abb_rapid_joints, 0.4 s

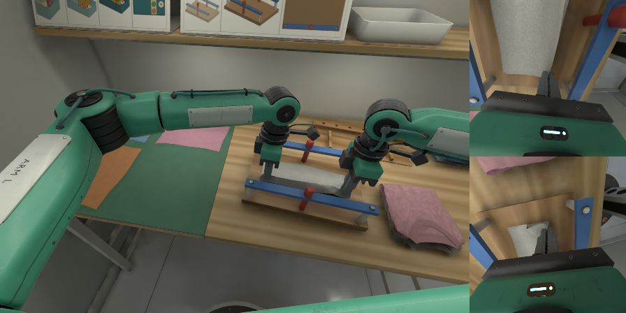R joints 102 74 -104 128 -82 88 -16, 413 -338 65, -12 4 -99, -93 35 13, 2. L joints 91 -1 -92 86 98 -91 -24, 487 -140 63, -13 4 -99, -93 35 13, 2. Torso joints 540. Base. Head -6 46. Camera 135 -11 512, 69 -7 -72, -10 -99 0
T_ROB_R: MoveAbsJ [102.0,74.1,-104.4,127.8,-82.5,87.7,-16.4], vmax, fine, tool0;
T_ROB_R: g_MoveTo 2.3;
T_ROB_L: MoveAbsJ [90.8,-1.2,-92.1,85.8,97.8,-90.6,-23.6], vmax, fine, tool0;
T_ROB_L: g_MoveTo 2.3;
Set_torso [539.6];
Set_base [0.0,0.0,0.0];
Set_head [-5.7,45.8];

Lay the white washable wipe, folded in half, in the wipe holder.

T_ROB_R: MoveAbsJ [97.1,74.5,-103.8,129.3,-84.4,85.9,-15.3], vmax, fine, tool0;
T_ROB_R: g_MoveTo 0.0;
T_ROB_L: MoveAbsJ [88.9,-0.8,-93.9,87.5,97.7,-89.4,-22.4], vmax, fine, tool0;
T_ROB_L: g_MoveTo 0.0;
Set_torso [544.3];
Set_head [-5.6,45.8];
